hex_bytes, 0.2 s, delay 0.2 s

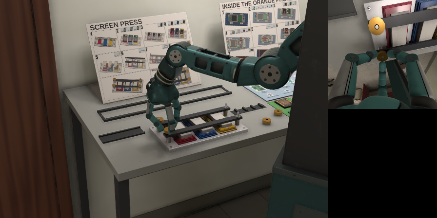R 17 670 1161, 16 99 -3, 96 -16 -22, 27, tips 0 -22 152, 19 11 152, -19 11 152. Base. Camera 1596, 0 46 89, 100 -1 0

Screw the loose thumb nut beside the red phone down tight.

7FA80380A86A849424BB28007CD80283581B7FE7E180B80E800800800
